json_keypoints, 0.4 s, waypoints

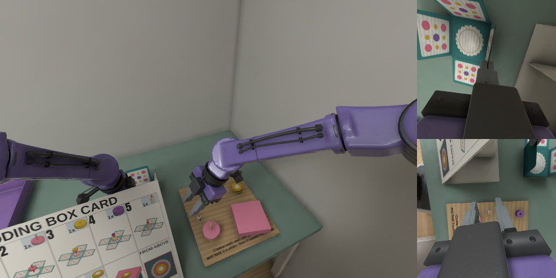R 466 -12 152, 1 48 -88, 91 36 21, 34. L 565 190 81, 25 -12 -96, -95 -23 -21, 1. Base. Camera 136 -13 641, 79 -12 -60, -15 -99 0
{"right": {"points": [465.2, -70.2, 256.8, 442.0, -22.1, 146.0, 490.9, -2.7, 157.3]}, "left": {"points": [535.9, 204.8, 196.4, 555.6, 188.1, 78.8, 575.1, 192.7, 83.2]}, "base": [0.0, 0.0, 0.000]}

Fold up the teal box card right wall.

{"right": {"points": [465.7, -69.1, 256.7, 442.4, -21.3, 145.8, 491.7, -1.8, 157.1]}, "left": {"points": [536.4, 204.9, 196.2, 539.8, 184.3, 74.9, 591.6, 196.5, 86.6]}, "base": [0.8, 0.0, 0.000]}
